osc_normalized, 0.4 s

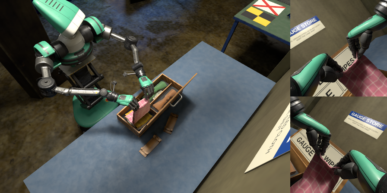R 736 -33 1056, 56 29 -78, 69 36 63, 0, tips 14 38 126, 20 51 126, 3 48 126, -12 47 122, -27 49 109. L 735 62 1055, 56 -26 -78, -71 32 -62, 0, tips 15 -40 125, 22 -53 126, 3 -50 126, -13 -47 122, -27 -49 110. Base. Camera 1178 -475 2069, -37 43 -82, 74 67 2

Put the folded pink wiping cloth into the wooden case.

[0.153, -0.004, -0.186, -0.003, 0.001, -0.014, 0.99, 0.000, 0.000, 0.000, 0.000, 0.000, 0.000, 0.000, 0.000, 0.000, 0.000, 0.000, 0.000, 0.000, 0.000, 0.000, 0.162, -0.010, -0.186, 0.003, -0.010, -0.016, 1.00, 0.000, 0.000, 0.000, 0.000, 0.000, 0.000, 0.000, 0.000, 0.000, 0.000, 0.000, 0.000, 0.000, 0.000, 0.000, 0.000, 0.000, 0.000]
